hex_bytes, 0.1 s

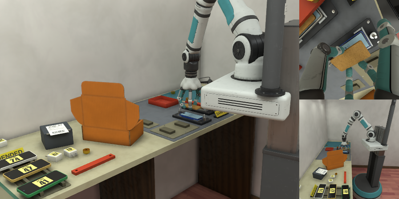R 194 525 1651, 0 100 0, -71 0 -70, 49, tips 0 -32 146, 94 -30 143, 19 26 146, -19 27 146, -94 -30 142. Base. Camera 600, -1 28 96, 100 3 0

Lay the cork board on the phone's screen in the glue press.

8067FE824800800800C99800800800800800800800800800800800800800800800800800800
